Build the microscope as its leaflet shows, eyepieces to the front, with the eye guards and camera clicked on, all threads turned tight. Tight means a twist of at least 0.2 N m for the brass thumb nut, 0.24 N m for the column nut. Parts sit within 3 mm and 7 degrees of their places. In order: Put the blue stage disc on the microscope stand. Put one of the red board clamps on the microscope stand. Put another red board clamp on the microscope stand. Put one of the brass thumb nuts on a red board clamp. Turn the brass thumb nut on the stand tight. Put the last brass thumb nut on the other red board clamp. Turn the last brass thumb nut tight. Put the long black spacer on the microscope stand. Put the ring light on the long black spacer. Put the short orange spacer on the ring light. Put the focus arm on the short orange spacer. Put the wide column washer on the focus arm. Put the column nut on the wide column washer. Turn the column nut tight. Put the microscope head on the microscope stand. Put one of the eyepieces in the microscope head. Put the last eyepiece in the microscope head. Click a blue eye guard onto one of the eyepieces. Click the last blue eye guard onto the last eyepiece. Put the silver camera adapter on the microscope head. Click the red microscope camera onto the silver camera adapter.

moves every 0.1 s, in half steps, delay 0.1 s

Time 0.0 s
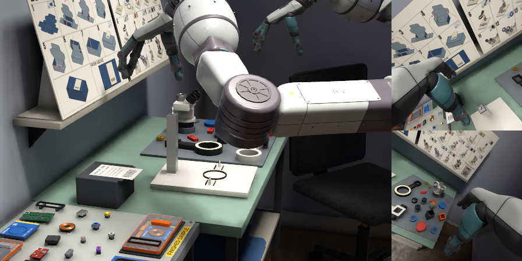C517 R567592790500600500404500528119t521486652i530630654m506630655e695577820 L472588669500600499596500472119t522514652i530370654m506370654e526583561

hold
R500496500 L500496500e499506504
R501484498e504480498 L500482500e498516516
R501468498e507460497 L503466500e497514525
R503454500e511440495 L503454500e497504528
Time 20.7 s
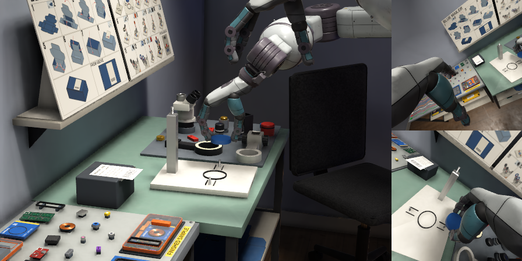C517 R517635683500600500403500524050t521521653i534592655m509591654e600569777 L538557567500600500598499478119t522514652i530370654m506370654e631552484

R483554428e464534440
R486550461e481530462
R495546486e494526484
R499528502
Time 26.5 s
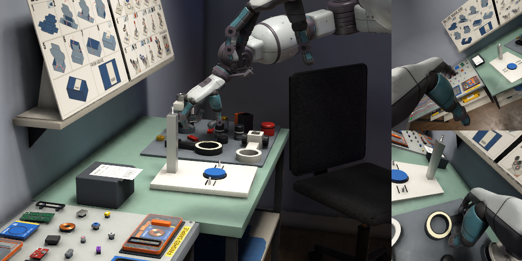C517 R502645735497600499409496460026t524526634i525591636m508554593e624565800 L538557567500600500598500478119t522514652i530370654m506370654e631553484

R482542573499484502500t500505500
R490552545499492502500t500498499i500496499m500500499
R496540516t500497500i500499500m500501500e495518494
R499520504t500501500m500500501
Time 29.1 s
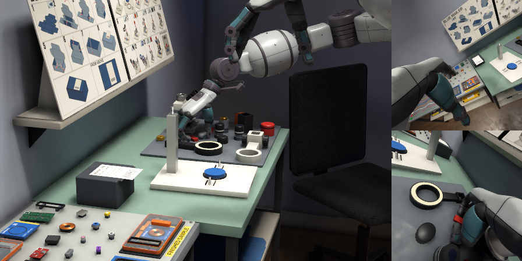C517 R498660752496600498415496448014t524534633i526583635m508554593e625576799 L538557567500600500598500478119t522514652i530370654m506370654e631552484

Rt500504500
R500502500i501495500
Rt500501500i501495500
Rt500501500
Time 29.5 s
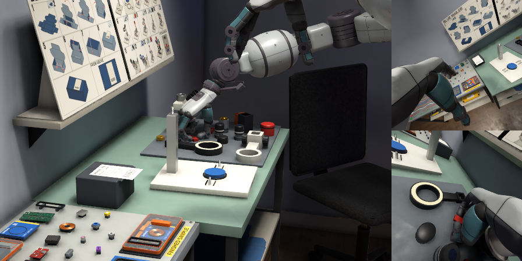C517 R498660752496600498415496448007t524538633i526577635m508554593e625576799 L538557567500600500598500478119t522514652i530370654m506370654e631552484

Rt500502500i500495500
Rt500499500i499500500
Rt500501499i500499499m500500498
Rt500503498i500498498m500499496
hold
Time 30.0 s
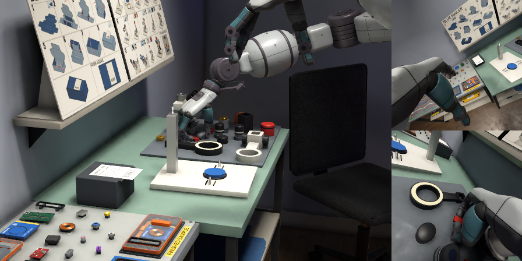C517 R498660752496600498415496448005t524538633i527574635m508554593e625576799 L538557567500600500598500478119t522514652i530370654m506370654e631552484

Rt501504499i501496499m500500496
Rm500500496
Rm500500496
Rm500500496
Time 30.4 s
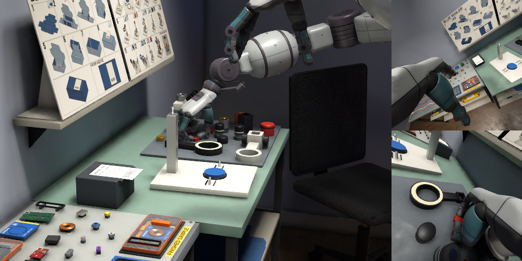C517 R498660752496600498415496448004t524539632i527574634m508554588e625576799 L538557567500600500598500478119t522514652i530370654m506370654e631552484

R501494498t500503499m500500496
R501480498
R500464493500502500500t500504499i500496499m500500496
R504450481500508500500
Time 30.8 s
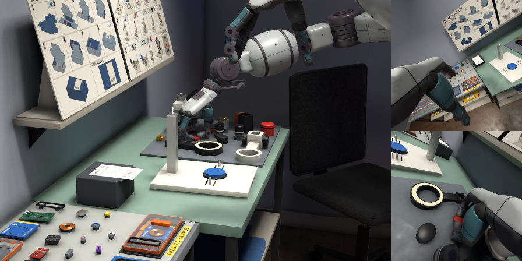C517 R498659751496600498415496448004t524539632i527573635m508554583e625575799 L537557567500600500598500478119t522514652i530370654m506370654e631552484

R510444458500516500500
R516444433500524500500m500502499e498452506
R521454409501528498500e491470499
R526464393501534498500e491520491
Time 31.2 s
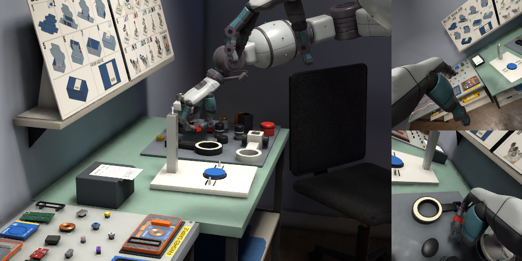C517 R500648744496600498410495457004t524539633i527573635m508554579e626568801 L538557567500600500598499478119t522514652i530370654m506370654e631552484

R526476385498540499500e486550482
R527484381499544502500e469544471
R528488375500546500500e449528458
R530496369500546500500e435524446
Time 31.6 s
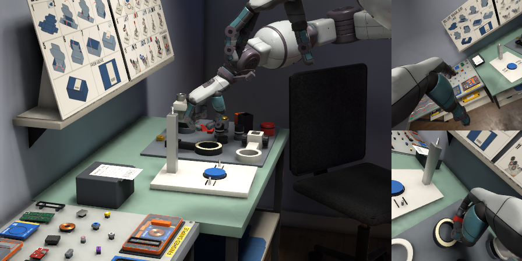C517 R505643721496600499402496482004t524539633i527573635m508556579e622573798 L538557567500600500598499478119t522514652i530370654m506370654e632552484

R529502371500544500500e428528433
R529510378503538500500e426530425
R528516389501532498500e431534421
R522522405501524498500e443528429
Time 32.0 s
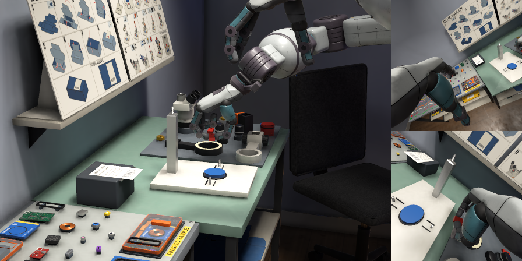C517 R511643696495600500401495513004t524540633i527573635m508556579e609579785 L538557567500600500598500478119t522514652i530370654m506370654e631553484

R515526427501516498500e458524442
R510534455e475524462
R505534479e491520481
R502524494500500500500e499512494
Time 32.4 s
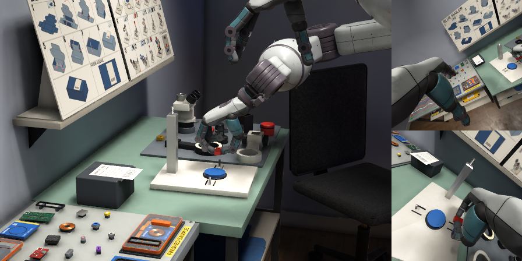C517 R515648680496600501403496525004t524539633i527573635m508556579e600585773 L537557567500600500598499478119t522514652i530370654m506370654e631552484

hold
hold
hold
hold
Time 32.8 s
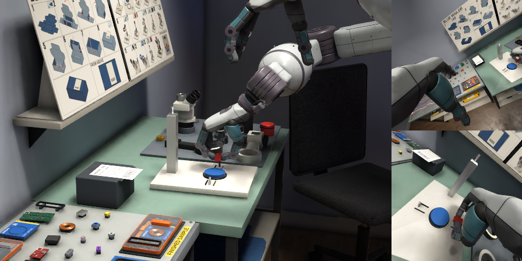C517 R515651680496600501403496525004t524540633i527573635m508556579e600586772 L538557567500600500598500478119t522514652i530370654m506370654e631552484

R502506501503502500500
R502510501506502499500
R501514498
R498512499
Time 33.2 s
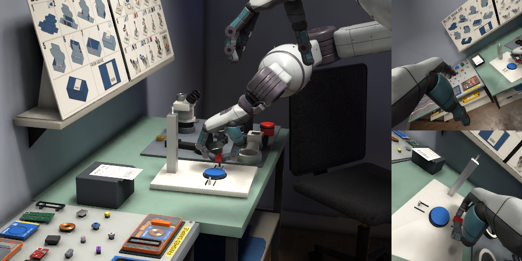C517 R515651680496600502403496526004t524540633i527573635m508556579e600587772 L538557567500600500598500478119t522514652i530370654m506370654e631552484

R500512500
R500510500
R500512500
R500512500
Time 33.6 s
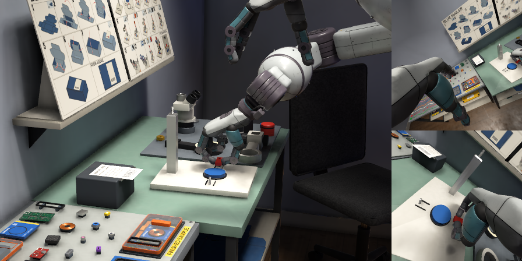C517 R515654680497600504403496526004t524540633i527573635m508556579e600588771 L538557567500600500598500478119t522514652i530370654m506370654e631552484

R500512500
R500512500
R500512500
R500510500
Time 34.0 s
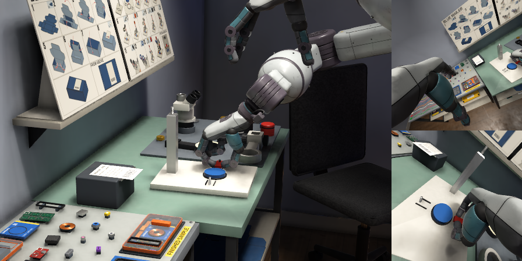C517 R515657680496600504403496526004t524540633i527573635m508556579e600589771 L538557567500600500598500478119t522514652i530370654m506370654e631552484

R500500500
hold
hold
hold
hold
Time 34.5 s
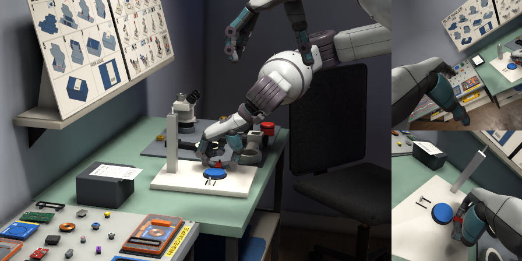C517 R515657680496600504403496526004t524539633i527573635m508556579e600590771 L538557567500600500598500478119t522514652i530370654m506370654e631552484

hold
Rt501503499i501496498
R500498500t500501500i500498499
R500496500t500499500i500501500
R500492500
R500484503i500501500
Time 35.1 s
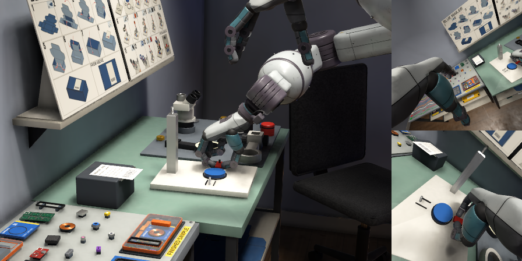C517 R515657680496600504403496526006t524538633i527574635m508556579e600590771 L537557567500600500598500478119t522514652i530370654m506370654e631552484

R500476510t500498500i500503500m500499502
R499472529500494500500t500495500i499507500m500499507
R500470552500484500500t500492502i499510500m500498509e531470549
R497466579503472500500t500490501i498511500m500499509e551458573
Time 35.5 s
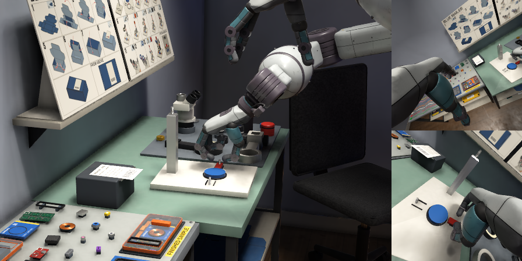C517 R515652683496600504403496523011t524535633i526579635m508555584e601588773 L537557567500600500598500478119t522514652i530370654m506370654e631552484

R496464598503460500500t500489502i499511500m500500506e567448588
R496464615503448500500t499489506i498510503m500501504e583446594
R494462624503438500500t498494505i498507505e593442594
R495466620503436500500t500497502e588442580
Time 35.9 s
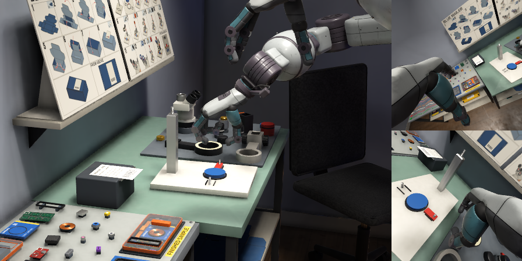C517 R514645703495600506400496493031t523522638i524593637m508554592e613578789 L537557567500600500598500478119t522514652i530370654m506370654e632552484

R496472608502440501500t500500499i500501501e570436560
R495480595500446500500e554444544
R493480589500450500500
R494484584502452501500
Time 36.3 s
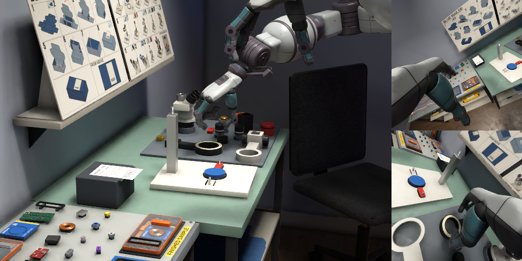C517 R514640722492600506410496457033t523521638i524595640m508555592e628566802 L538557567500600500598500478119t522514652i530370654m506370654e631553484

R494484584502452501500
R495490585502454501500
R495492585502454501500
R493494589500452503500e510538500
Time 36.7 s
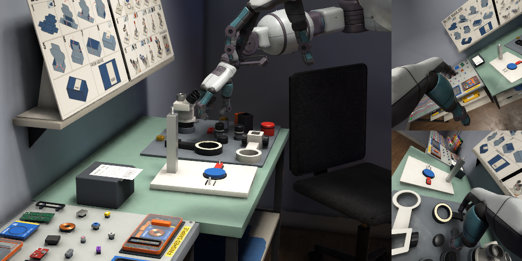C517 R512636742489599504432495427033t523521638i524595640m508555592e634565806 L538557567500600500598500478119t522514652i530370654m506370654e631553484

R491496602500446503500e500564490
R493508616502444504500e488570482
R496528615503448502500
R494540601502456501500
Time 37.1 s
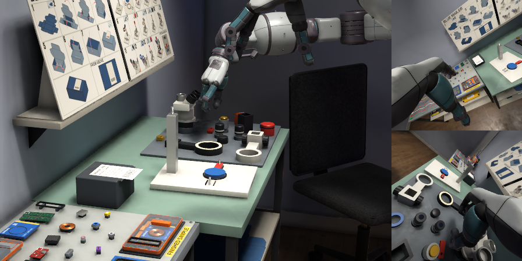C517 R511637763485599500463494407033t523521638i524595640m508555592e635576805 L538557567500600500598500478119t522514652i530370654m506370654e631553484

R495560568503470500500
R496574539503482500500
R498574516e483524483
R499562504
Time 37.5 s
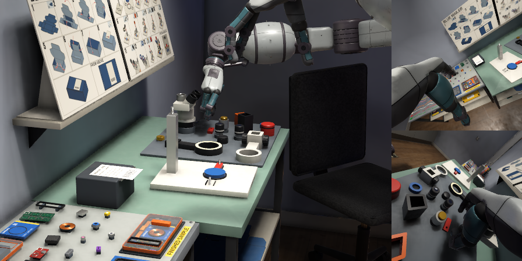C517 R510649776485599497482494402033t523521638i524595640m508555592e629583800 L537557567500600500598500478119t522514652i530370654m506370654e631552484

R500536500
R501516498
hold
hold
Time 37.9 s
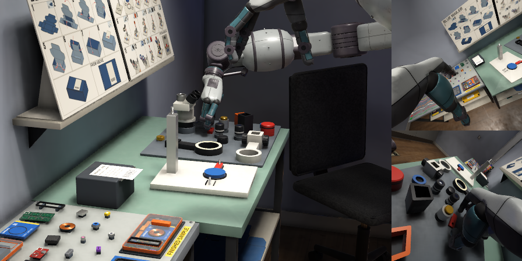C517 R510655776485599498482495402033t523521638i524595640m508555592e628585798 L538557567500600500598500478119t522514652i530370654m506370654e631552484

hold
R500504500
R500508500
R501512498501500498500
R500512497
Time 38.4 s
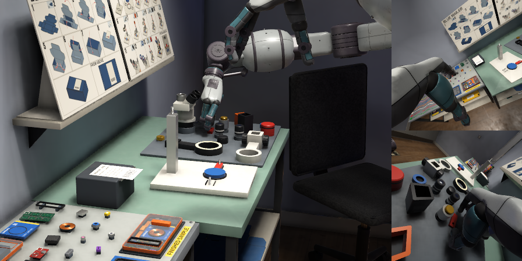C517 R510656776485599498482495402033t523521638i524595640m508555592e628586798 L538557567500600500598500478119t522514652i530370654m506370654e631552484

R498512499
R500512500
R502512501
R502512501
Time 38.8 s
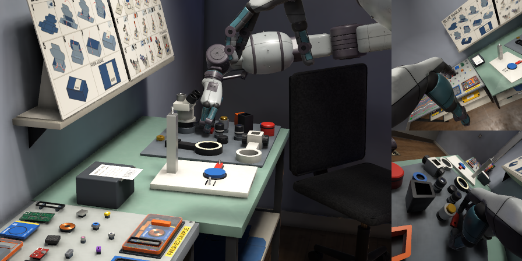C517 R510659775486599498482496402033t523521638i524595640m508555592e627587797 L537557567500600500598500478119t522514652i530370654m506370654e631552484

R500500500t501499501
hold
hold
hold
